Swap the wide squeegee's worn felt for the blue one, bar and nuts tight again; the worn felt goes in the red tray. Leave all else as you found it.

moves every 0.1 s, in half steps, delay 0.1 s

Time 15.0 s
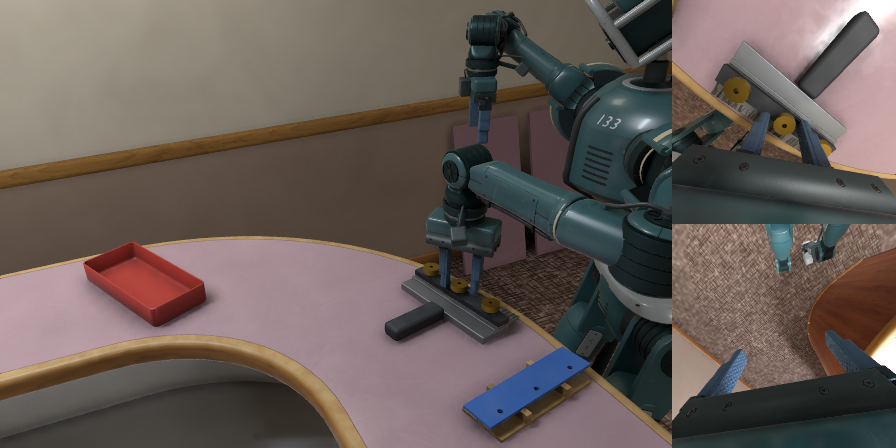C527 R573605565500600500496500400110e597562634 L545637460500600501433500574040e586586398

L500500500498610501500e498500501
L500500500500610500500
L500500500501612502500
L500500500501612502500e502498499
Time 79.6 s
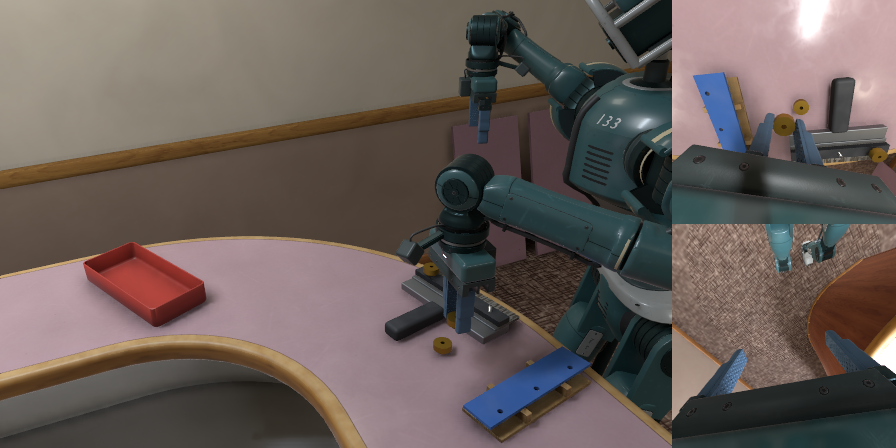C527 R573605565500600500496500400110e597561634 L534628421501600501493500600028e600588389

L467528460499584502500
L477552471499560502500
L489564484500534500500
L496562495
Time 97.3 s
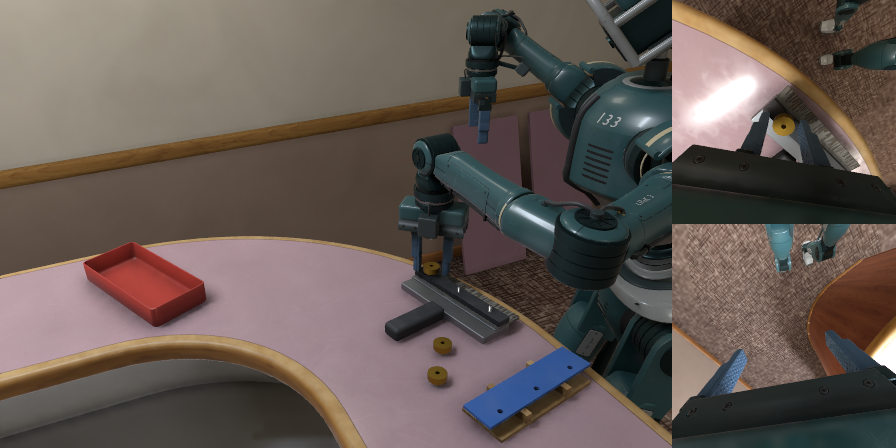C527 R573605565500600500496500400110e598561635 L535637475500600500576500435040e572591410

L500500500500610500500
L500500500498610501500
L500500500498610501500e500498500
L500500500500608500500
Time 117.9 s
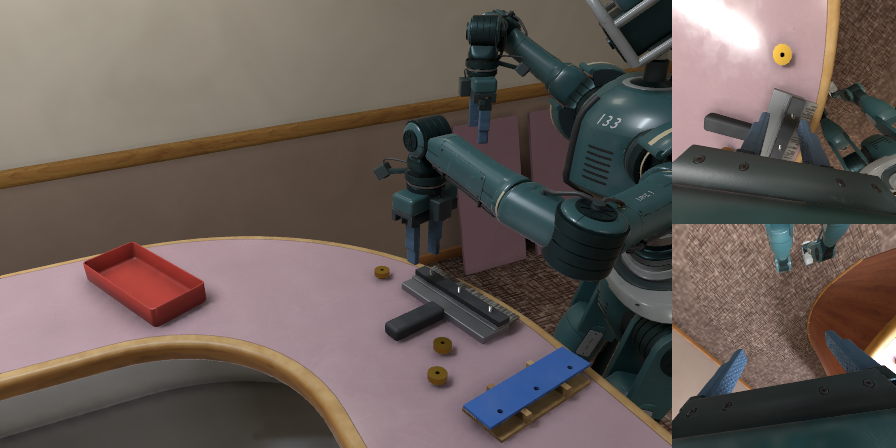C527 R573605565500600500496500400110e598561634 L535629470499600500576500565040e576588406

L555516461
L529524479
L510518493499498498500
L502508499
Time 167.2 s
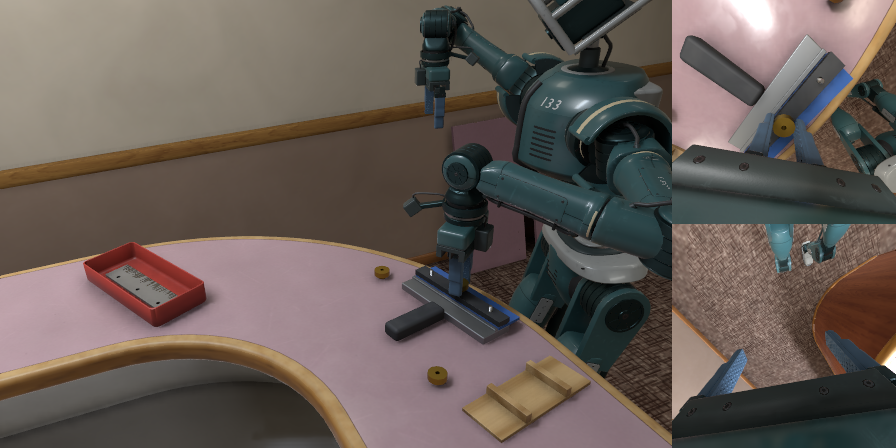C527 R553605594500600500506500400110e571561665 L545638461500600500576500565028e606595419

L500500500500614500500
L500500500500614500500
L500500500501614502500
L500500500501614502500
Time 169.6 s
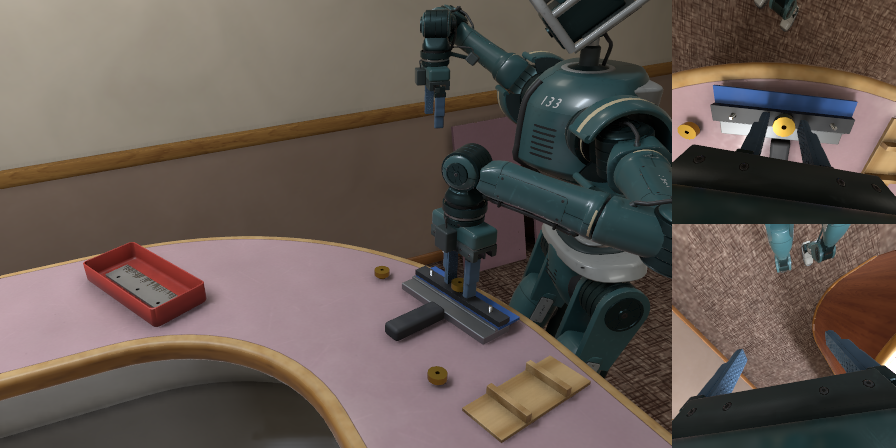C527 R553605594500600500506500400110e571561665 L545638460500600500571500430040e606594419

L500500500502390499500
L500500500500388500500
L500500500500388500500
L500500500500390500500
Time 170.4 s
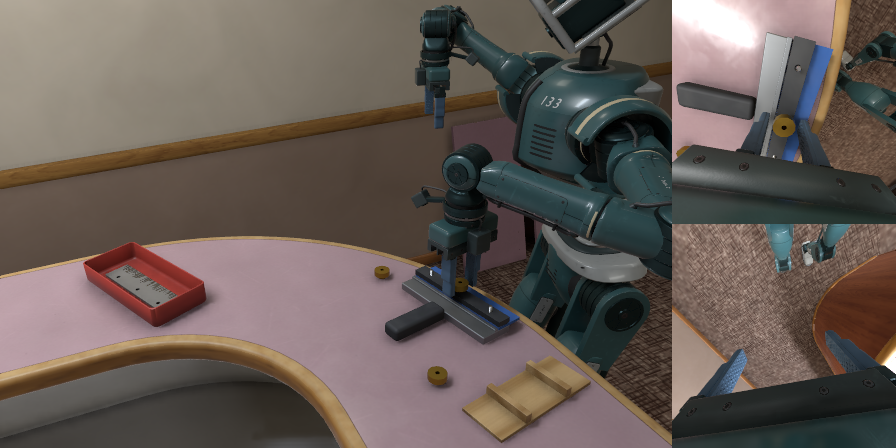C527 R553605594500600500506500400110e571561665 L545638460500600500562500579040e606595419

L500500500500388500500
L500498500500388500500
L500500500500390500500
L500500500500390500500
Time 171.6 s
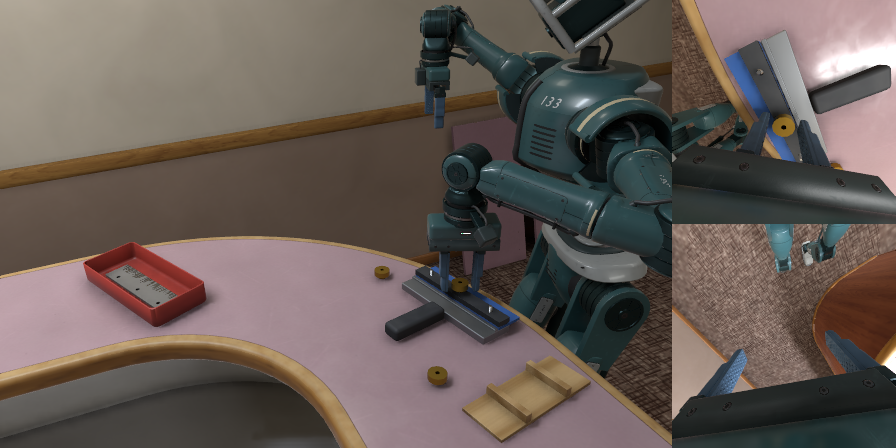C527 R553605594500600500506500400110e571561665 L545638460500600500401500488040e606594419

hold
L500500500500498500500
hold
L500500500499500498495
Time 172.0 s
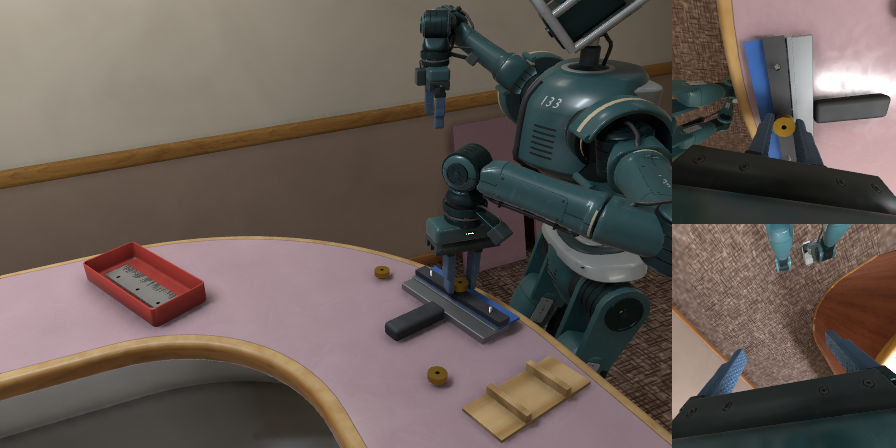C527 R553605594500600500506500400110e571561665 L545638460500600500403500475028e606594419

hold
hold
L500500500500550500500
L500500500500600500500
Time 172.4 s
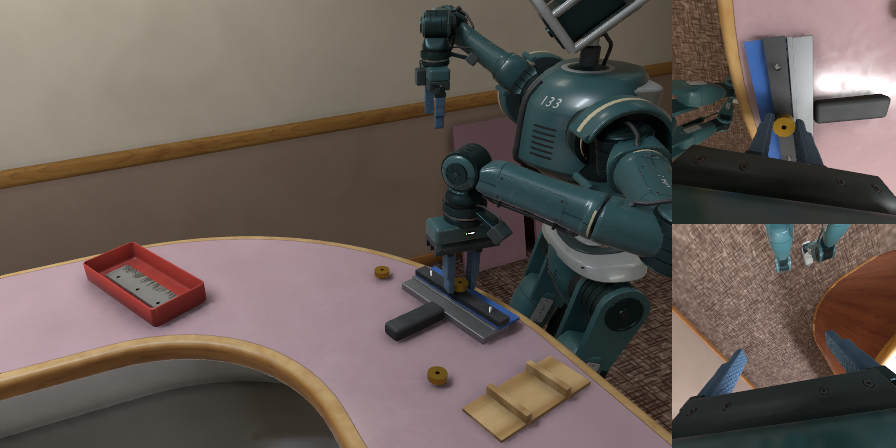C527 R553605594500600500506500400110e571561665 L545638460501600500402501480028e606594419

L500500500498616501500
L500500500498616501500
L500500500500618500500
L500500500500618500500
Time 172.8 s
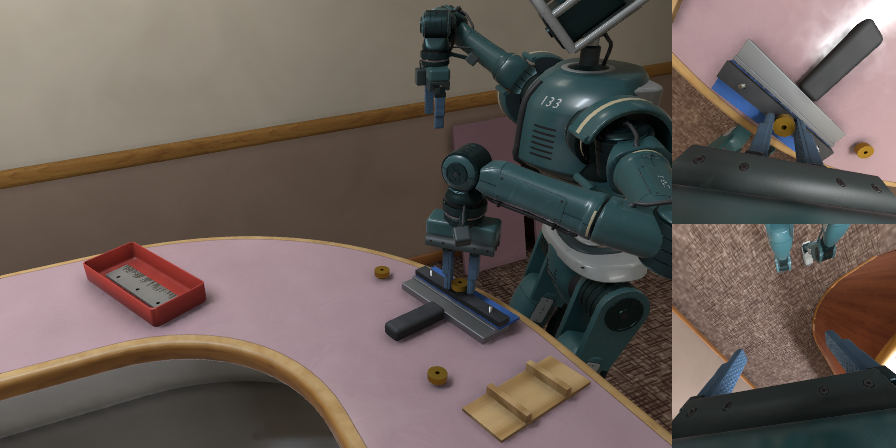C527 R553605594500600500506500400110e571561665 L545638460500600500422501562028e606595419

L500500500500618500500
Re502500499 L500500500500618500500e504494499
L500500500500618500500
L500500500501616502500
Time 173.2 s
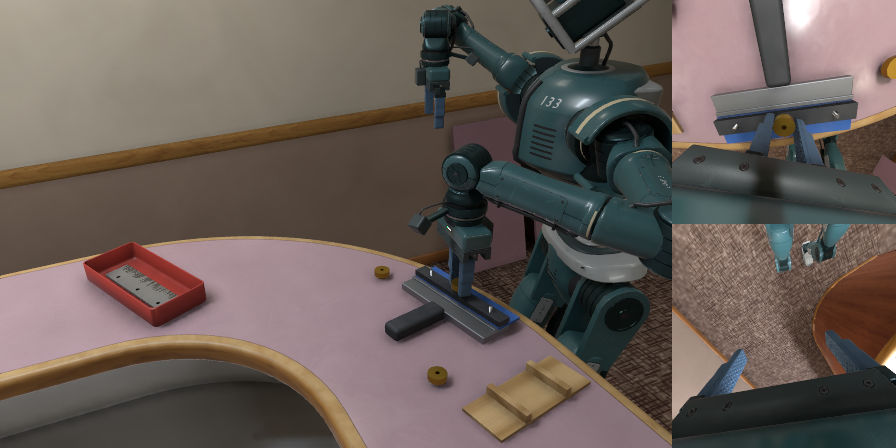C527 R553605594500600500506500400110e571561665 L545638460500600500500500600028e606594419

L500500500501616502500
L500500500498618501500
L500500500498618501500
L500500500500618500500
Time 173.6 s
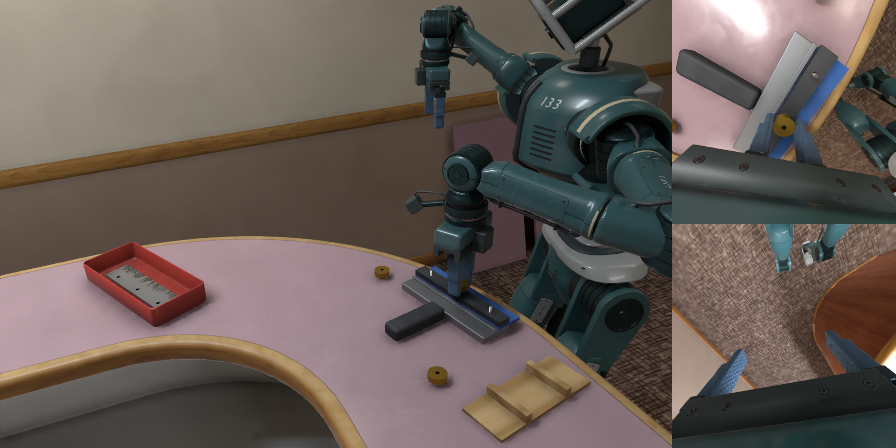C527 R552605594500600500506500400110e571561665 L545638460500600500585500553028e606594419

L500500500500618500500
L500500500501618502500
L500500500501618502500
L500500500499616502500e499494498
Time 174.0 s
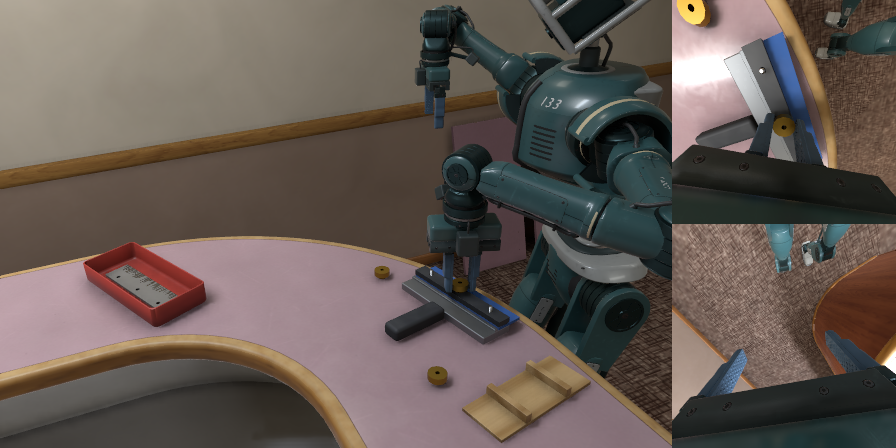C527 R552605594500600500506500400110e571561665 L545638460500600501597500478028e606595419

L500500500498616501500
L500500500500618500500
L500500500500618500500
L500500500500614500500
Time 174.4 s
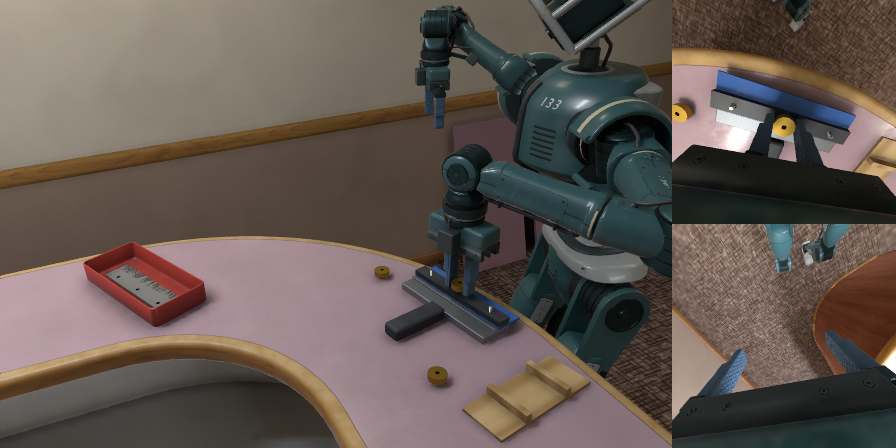C527 R553605594500600500506500400110e571561665 L545638460500600501544501410028e606594419

L500500500500594500500
L500500500498570501500
L500500500500546500500
L500500500500528500512
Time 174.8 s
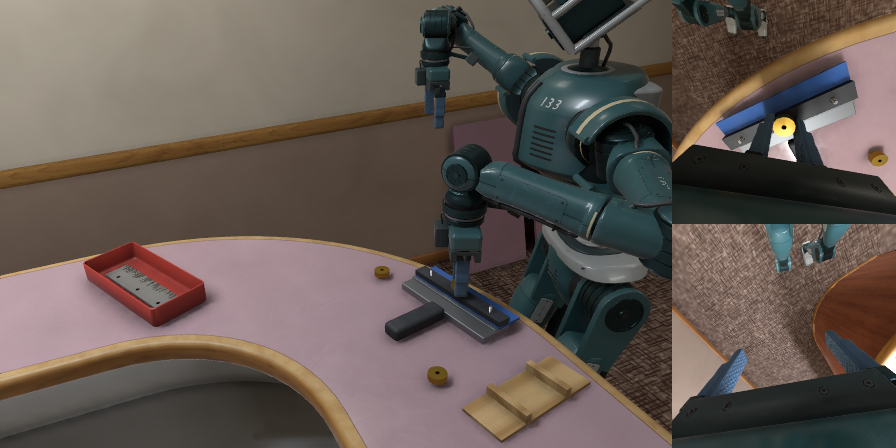C527 R552605594500600500506500400110e571561665 L545638460501600501479501402028e606595419

hold
L500500500500504500500
hold
L500500500500494500500
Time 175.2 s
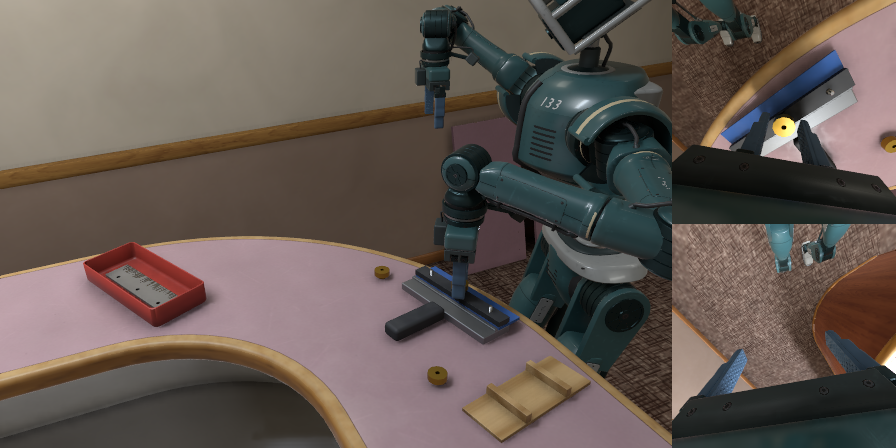C527 R553605594500600500506500400110e571561665 L545638460501600501472501404040e606595419

L500500500500466500500
L500500500500436500500
L500500500500410500500
Re499500498 L500500500500396500500e504492499
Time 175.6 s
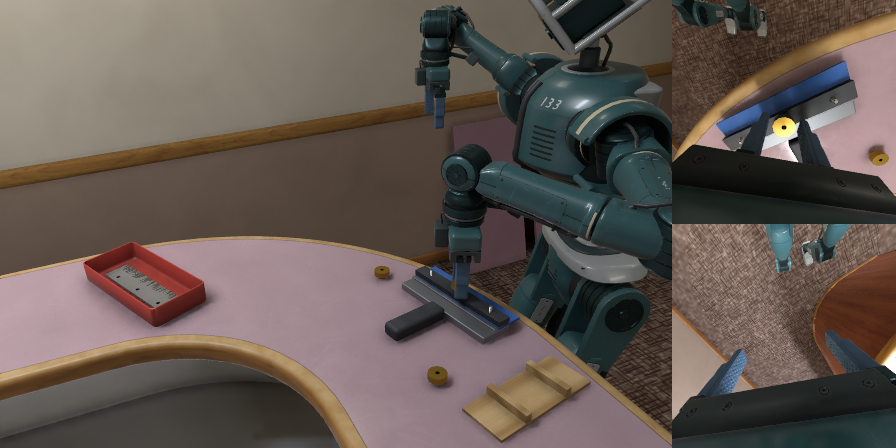C527 R553605594500600500506500400110e571561665 L545638460500600501516500401040e606595419

L500500500500390500500
L500498500500390500500
L500500500502390499500
L500500500502390499500
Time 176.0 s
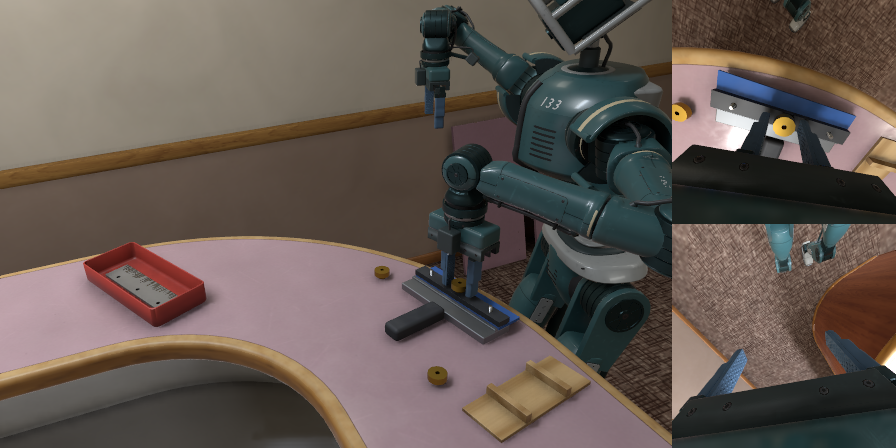C527 R553605594500600500506500400110e571561665 L545638460500600501584500446040e606594419

L500500500500390500500
L500500500500388500500
L500500500500388500500
L500500500500390500500
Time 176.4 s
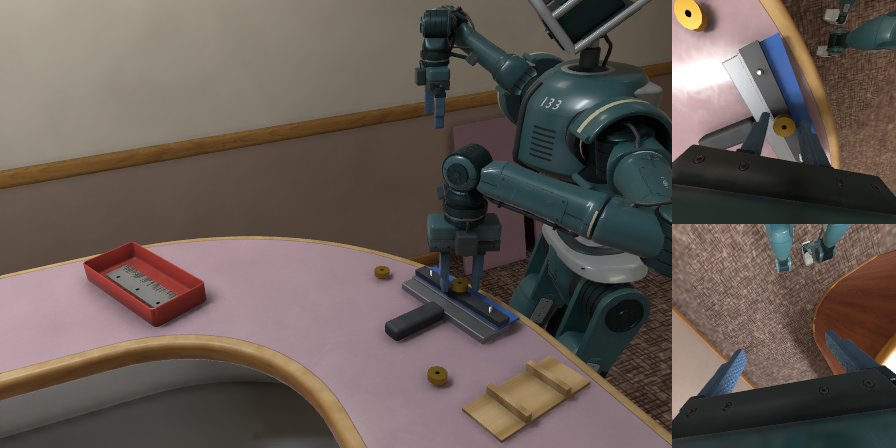C527 R553605594500600500506500400110e571561665 L545638460500600500596500528040e606594419

L500500500500390500500
L500500500502390499500
L500500500502390499500
Re500500500 L500500500500390500500e502492499
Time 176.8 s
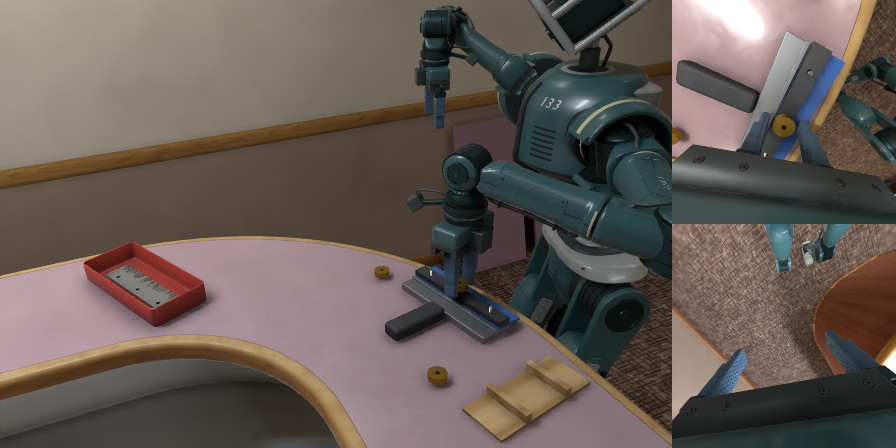C527 R553605594500600500506500400110e571561665 L545638460500600500553500585040e606595419

L500500500500390500500
L500500500500390500500
L500502500500388500500
L500500500500388500500
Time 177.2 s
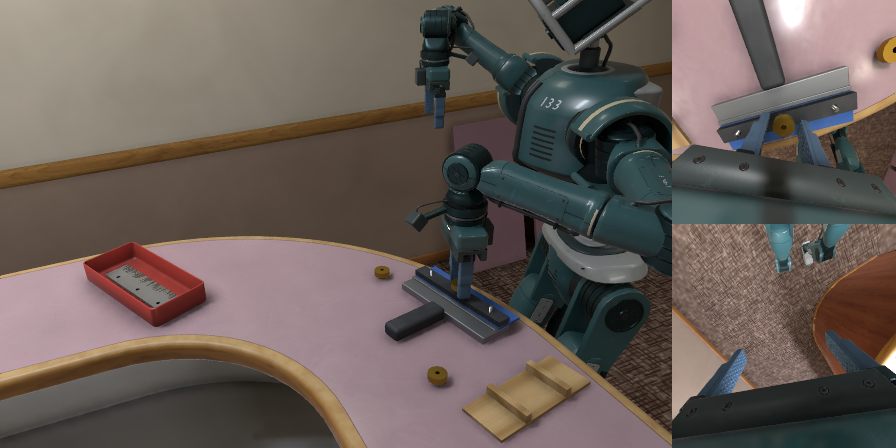C527 R553605594500600500506500400110e571561665 L545638460500600500461500592040e606594419

L500500500502390499500
L500500500502390499500
L500500500500390500500
L500500500499392498500
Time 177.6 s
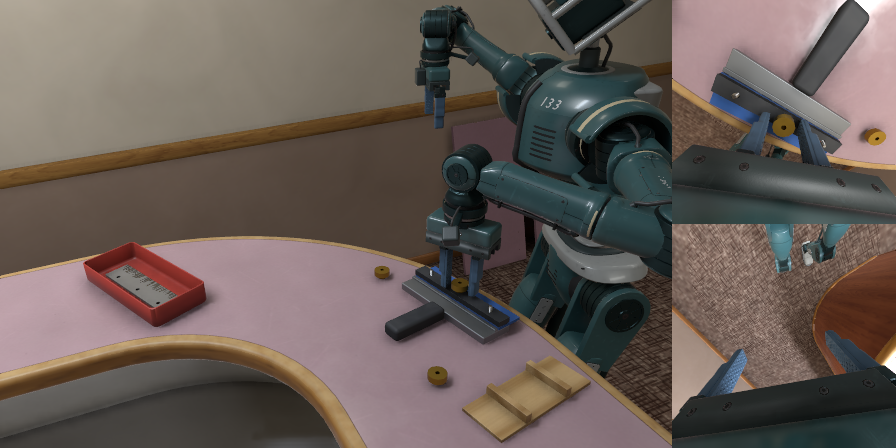C527 R553605594500600500506500400110e571561665 L545638460500600500409500542040e606594419

L500500500499402498500
L500500500500420500484
L500500500501454502500
hold
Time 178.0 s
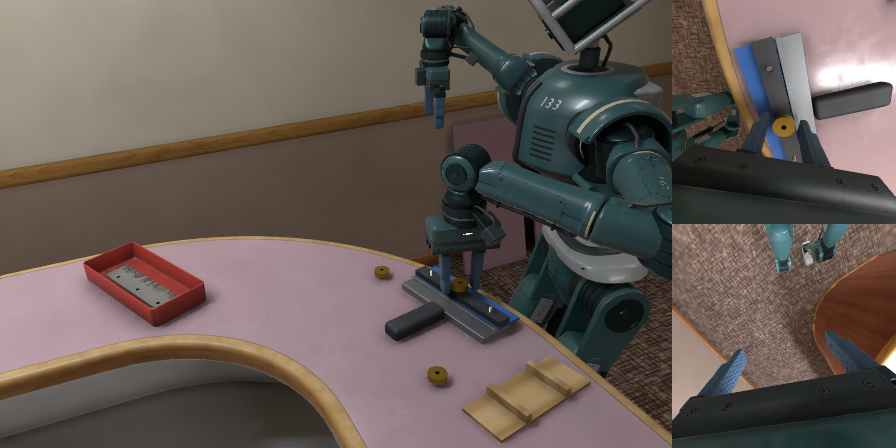C527 R552605594500600500506500400110e571561665 L545638460500600500403500477036e606595419

hold
hold
hold
L500500500500550500496
L500500500500600500500e498494499
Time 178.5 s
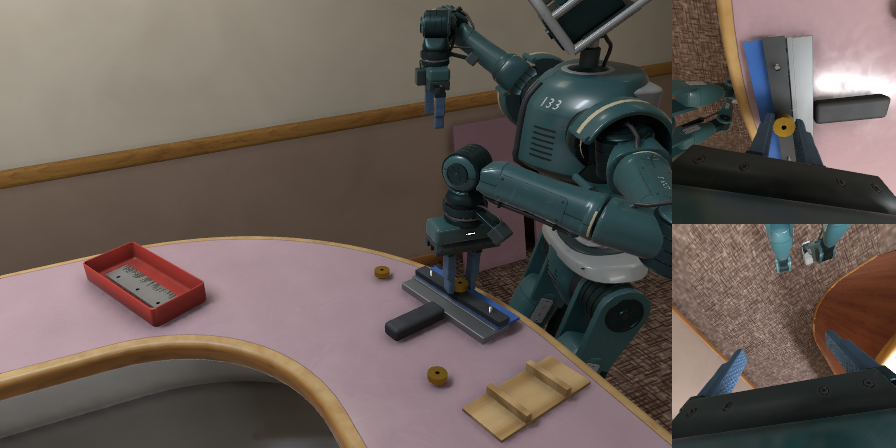C527 R553605594500600500506500400110e571561665 L545638460500600500400500490027e606595419

L500500500500616500500
L500500500498616501500
L500500500498616501500
L500500500500618500500
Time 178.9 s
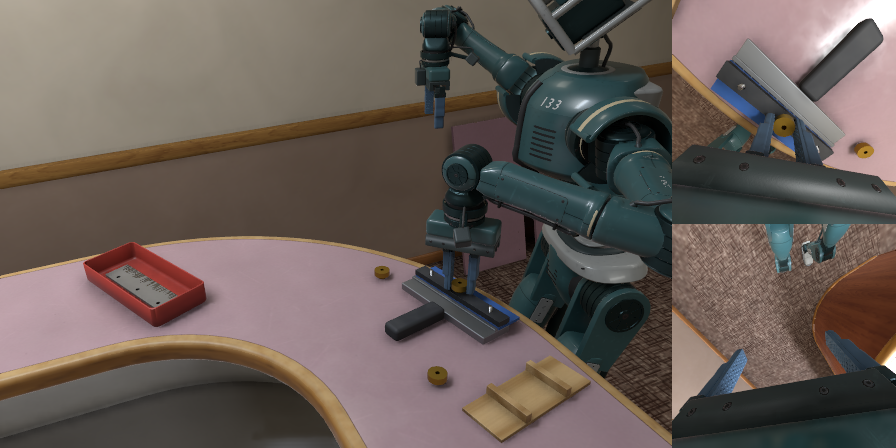C527 R552605594500600500506500400110e571561665 L545638460500600500422500562027e606594419

L500500500500618500500
L500500500498618501500
L500500500498618501500
L500500500498618501500
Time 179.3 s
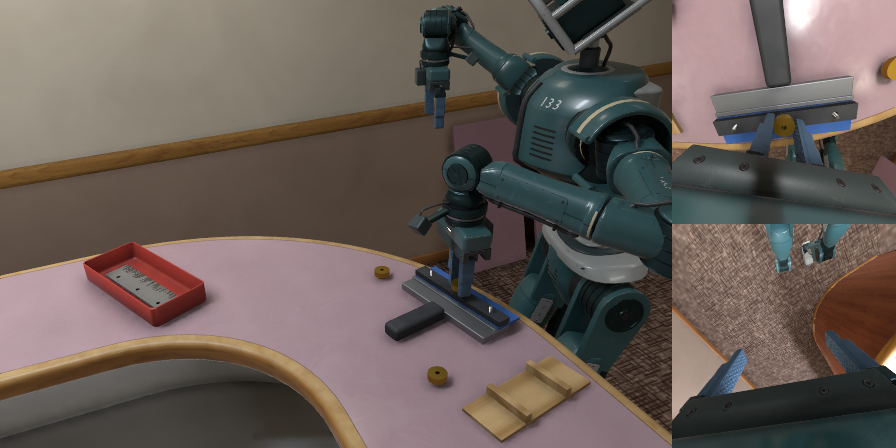C527 R552605594500600500506500400110e571561665 L545638460500600500500500600027e606595419

L500500500500618500500e501496498
L500500500500618500500
L500500500498616501500
L500500500498616501500
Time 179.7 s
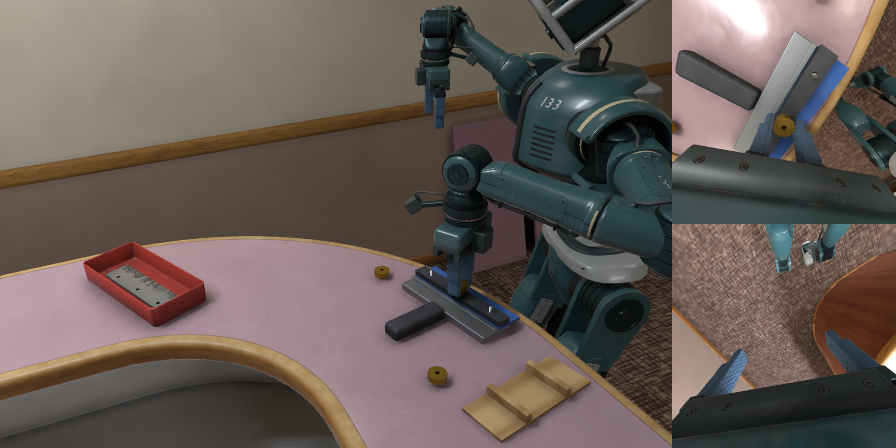C527 R553605594500600500506500400110e571561665 L545638460500600500578500562027e606594419

L500500500501618502500
L500500500501618502500
L500500500500618500500
L500500500498618501500e499496498
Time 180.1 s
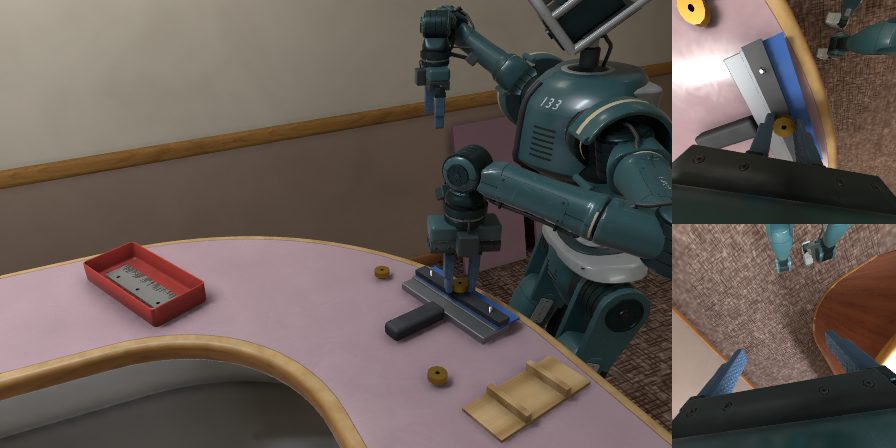C527 R553605594500600500506500400110e571561665 L545638460500600501598500478027e606595419

L500500500499618502500
L500500500500616500500
L500500500500616500500
L500500500500614500500
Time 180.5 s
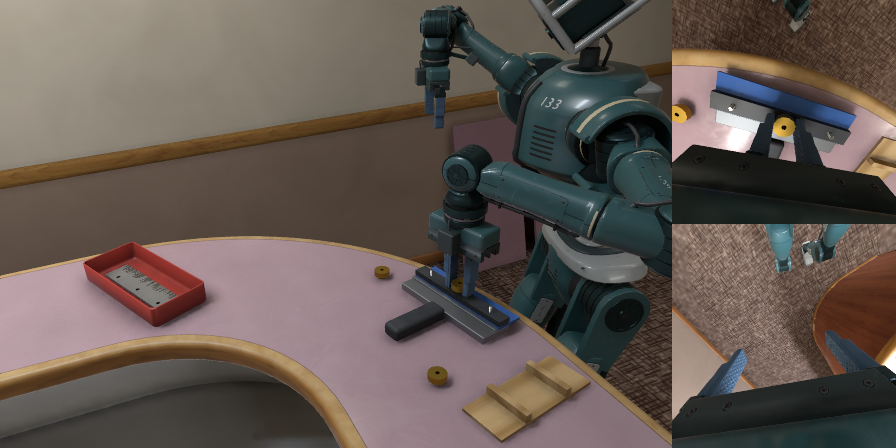C527 R553605594500600500506500400110e571561665 L545638460500600501534501406027e606595419

L500500500500594500500
L500500500500570500500
L500500500500546500500
L500500500500528500513
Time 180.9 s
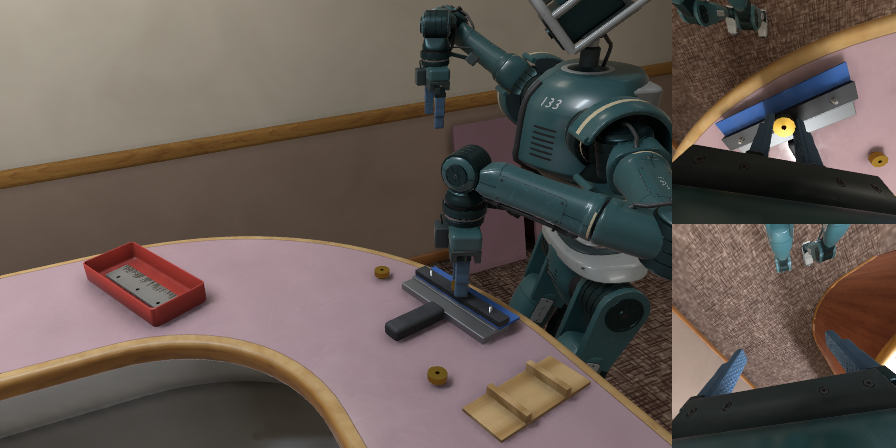C527 R553605594500600500506500400110e571561665 L545638460501600501479501402027e606595419

L500500500500514500500
hold
hold
L500500500500494500500
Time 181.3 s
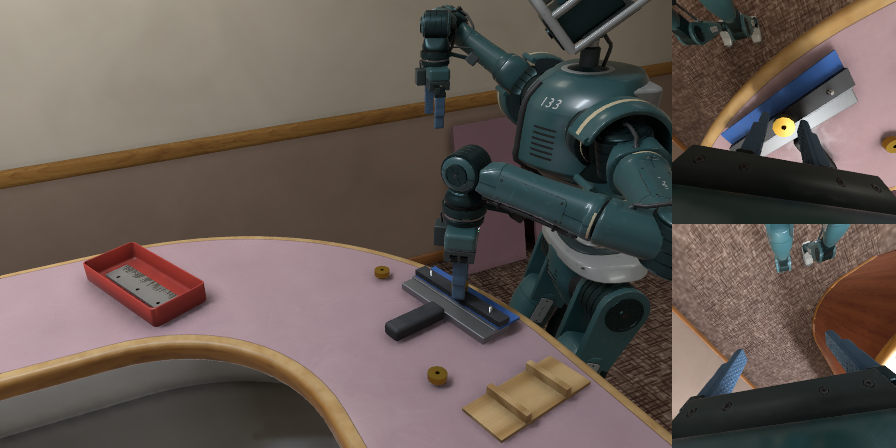C527 R553605594500600500506500400110e571561665 L545638460501600501473501404040e606595419

L500500500500466500500
L500500500500436500500
Re499500498 L500500500500412500500e504492499
L500500500500396500500
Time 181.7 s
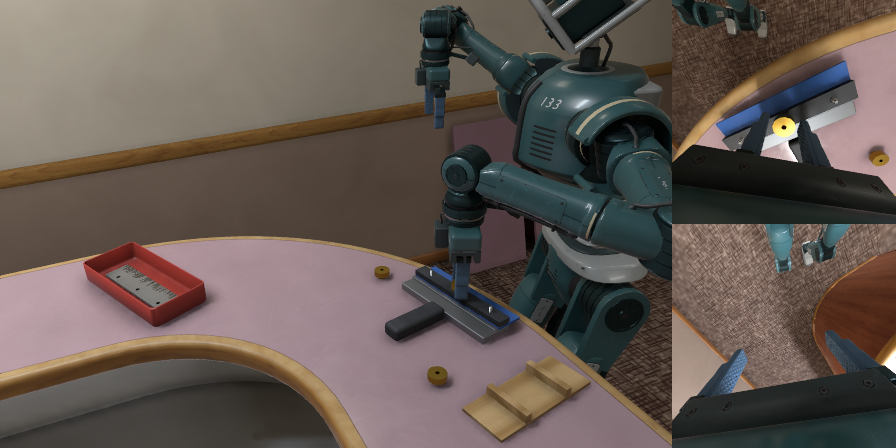C527 R553605594500600500506500400110e571561665 L545638460501600501506501400040e606594419

L500498500500390500500
L500500500500388500500
L500500500500390500500
L500500500502390499500
